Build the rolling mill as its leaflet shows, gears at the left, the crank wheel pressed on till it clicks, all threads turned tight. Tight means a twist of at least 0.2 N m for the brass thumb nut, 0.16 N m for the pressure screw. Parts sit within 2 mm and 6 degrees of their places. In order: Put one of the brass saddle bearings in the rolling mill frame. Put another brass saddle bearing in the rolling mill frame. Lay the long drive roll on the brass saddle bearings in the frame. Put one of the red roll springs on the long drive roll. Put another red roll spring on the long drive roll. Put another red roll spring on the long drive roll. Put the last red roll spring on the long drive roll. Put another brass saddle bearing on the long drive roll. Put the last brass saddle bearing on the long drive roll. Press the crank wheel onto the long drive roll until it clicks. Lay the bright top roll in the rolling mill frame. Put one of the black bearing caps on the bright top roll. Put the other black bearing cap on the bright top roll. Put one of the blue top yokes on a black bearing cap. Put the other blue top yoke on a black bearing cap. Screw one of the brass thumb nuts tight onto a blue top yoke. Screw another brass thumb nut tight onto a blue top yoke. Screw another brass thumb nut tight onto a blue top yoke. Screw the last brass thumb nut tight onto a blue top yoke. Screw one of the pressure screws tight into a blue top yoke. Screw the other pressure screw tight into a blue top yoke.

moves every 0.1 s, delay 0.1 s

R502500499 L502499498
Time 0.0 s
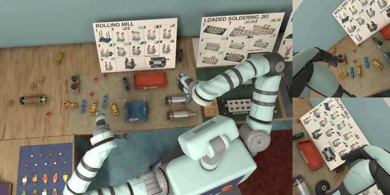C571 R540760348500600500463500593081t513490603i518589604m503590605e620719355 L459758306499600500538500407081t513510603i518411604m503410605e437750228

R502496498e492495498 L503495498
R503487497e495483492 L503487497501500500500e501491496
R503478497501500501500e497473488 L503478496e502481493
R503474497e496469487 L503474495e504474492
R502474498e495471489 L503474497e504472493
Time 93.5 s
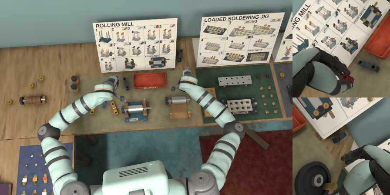C571 R555822384521598500502500600081t513490603i518588605m503589605e595777304 L464800364500600501485501401008t513472605i521452605m506449606e398771299

L540484469500507500500
L542490468500507500500
L542495467499507500500
L540498468499508500500
L538499469499508499500
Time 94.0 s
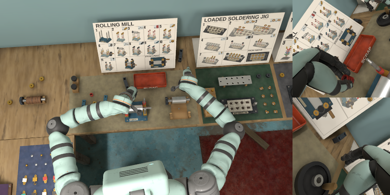C571 R555822384521598500502500600081t513490603i518588605m503589605e595777304 L486794348500600501472501404008t513472605i521452605m506449606e408767305

L531500475500506499500
L522502482500504500500
L512502489
hold
hold
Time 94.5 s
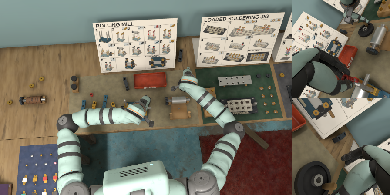C571 R555822384521598500502500600081t513490603i518588605m503589605e595777304 L499796338500600501465500406008t513472605i521452605m506449606e418767309

hold
hold
hold
L498498499
hold
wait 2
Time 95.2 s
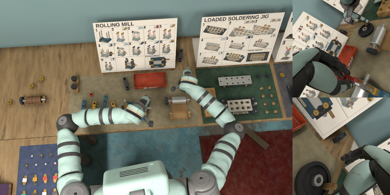C571 R555822384521598500502500600081t513490603i518588605m503589605e595777304 L499796338500600500465500406008t513472605i521452605m506449606e417767308

L499506498
L499512498
L499514498
L499515498
L499517498
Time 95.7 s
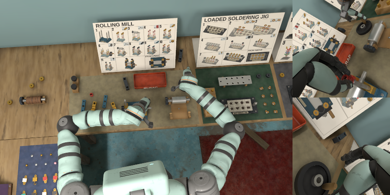C571 R555822384521598500502500600081t513490603i518588605m503589605e595777304 L499801338500600500465500406008t513472605i521452605m506449606e417770308

L499521499
L499528500
L499533499
L499527499
L499520499
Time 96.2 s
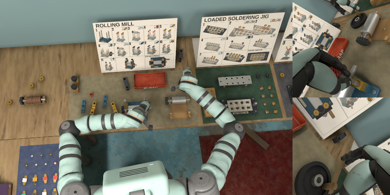C571 R555822384521598500502500600081t513490603i518588605m503589605e595777304 L499815338500600500465500407001t514467603i520455604m505452605e417778305

L499511499
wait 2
L499501499
Lt499496499i500501500m500503499
L499500499t500499500i500501500m500501500
Lt500501500i500499500m500499500
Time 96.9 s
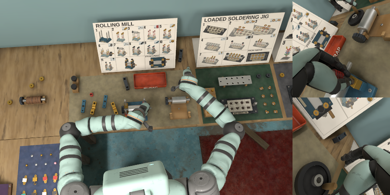C571 R555822384521598500502500600081t513490603i518588605m503589605e595777304 L499819338500600500464500407001t514467603i520455604m506451605e417782303

Lt500502500i500498500m500498500
Lt500502500i500497500m500497500
Lt500503500i500496500m500497500
Lt499508500i501490500m500493500
Lt499508501i500490501
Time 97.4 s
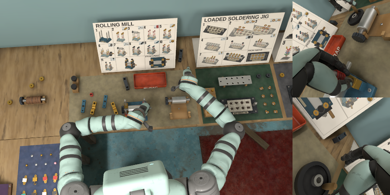C571 R555822384521598500502500600081t513490603i518588605m503589605e595777304 L499819338500600500464500407008t514471604i520452604m506448605e417782303

L499492499
L499478499
L499465499t499502500
L499457499
L498458499
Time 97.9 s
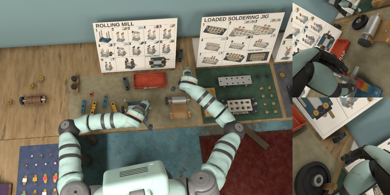C571 R555822384521598500502500600081t513490603i518588605m503589605e595777304 L499808338500600500465501406023t513478604i520443605m506442605e417777305

L493468501499497500500
L486480505499494500500t500504500i500496500m500496500
L476491509500490500500
L467497512500486500500t500504500
L461499515500484500500i500498500
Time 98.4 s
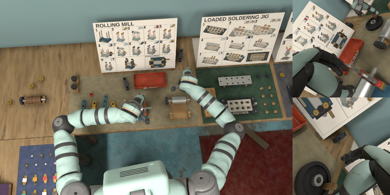C571 R555822384521598500502500600081t513490603i518588605m503589605e595777304 L491797341500600500476500403030t512481604i520440605m506439605e413767307

L460500516500483500500
L460500515500482501500
L460501515500482501500
L462504514500484500500
L464509514501484500500e486507491
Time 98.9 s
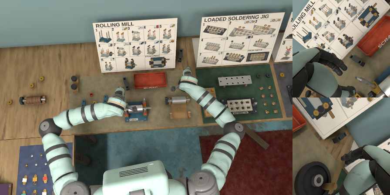C571 R555822384521598500502500600081t513490603i518588605m503589605e595777304 L469798350501600500509499400032t512483604i520438605m506438605e401764303

L463515515501484501500
L461519515500483501500
L460521515500483500500
L460521516500482500500
L460521515500482501500
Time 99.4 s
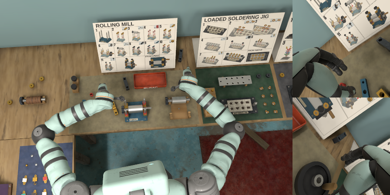C571 R555822384521598500502500600081t513490603i518588605m503589605e595777304 L448808359501600499539499408032t512483604i520438605m506438605e393768297

L460520515501483501500
L462520515501484500500
L466517513501485500500
L474513509501488501500
L484508506501493501500
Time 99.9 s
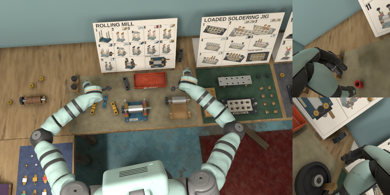C571 R555821384521598500502500600081t513490603i518588605m503589605e595777304 L427819367501600500566499425032t512483604i520438605m506438605e391772294

L493503502500497500500
hold
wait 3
L501498499
hold
L501498499
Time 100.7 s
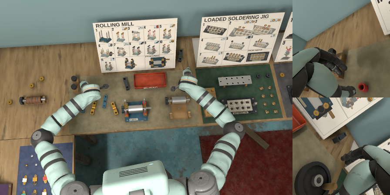C571 R555821384521598500502500600081t513490603i518588605m503589605e595777304 L424821368500600500569500428032t512483604i520438605m506438605e391773294

hold
hold
hold
L501509497
L502519496
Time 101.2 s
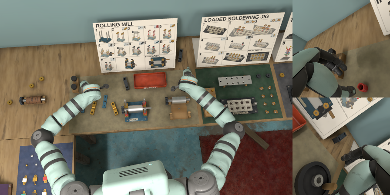C571 R555821384521598500502500600081t513490603i518588605m503589605e595777304 L425821368500600500569500428032t512483604i520438605m506438605e391773294

L502521497
L501518498501500501500
L501516498
L500512498
L500506499
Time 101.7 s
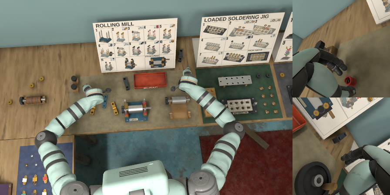C571 R555822384521598500502500600081t513490603i518588605m503589605e595777304 L425832367500600500569501428032t512483604i520438605m506438605e393778293

L500501499
hold
Lt500497500i500503500m500502500
Lt500495500i500505500m500505500
hold
Lt500495500i500505500m500505500
Lt500496500i500505500m500505500
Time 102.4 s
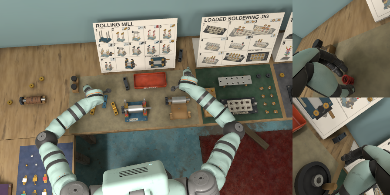C571 R555821384521598500502500600081t513490603i518588605m503589605e595777304 L425834367500600501569501428025t512479604i520442605m506442605e393779293

Lt500496500i500505500m500505500
Lt500496500i500505500m500505500
Lt500496500i500505500m500505500
Lt500496500i500505500m500505500
Lt500501500i500505500m499500500
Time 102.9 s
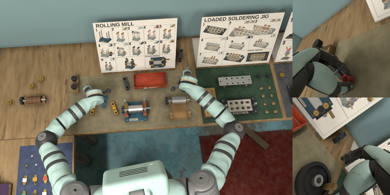C571 R555821384521598500502500600081t513490603i518588605m503589605e595777304 L425834367500600501569501428013t513474605i520449605m506449605e393779293

Li500506500m500499500
Lt500495499i499501499m500503499
Lt501489497i499502498m500505498
Lt501490498i499500499
Li499502499
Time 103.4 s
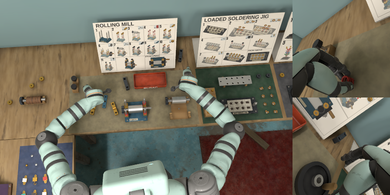C571 R555822384521598500502500600081t513490603i518588605m503589605e595777304 L425834367500600501569501428010t513474605i520453605m506450606e393779293

Li499503499m500505498
Lt500492498
hold
hold
hold
L502486498500501500500
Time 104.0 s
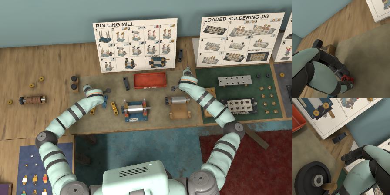C571 R555822384521598500502500600081t513490603i518588605m503589605e595777304 L425834367500600501569501428009t513473605i520452605m506450606e393779293

L507473496500502500500
L517469492500507500500
L527468489500511500500t500491497m499506498e500486506
L534466486499514500500t500490497i499504499
L538465485499515500500t500489496m499507497
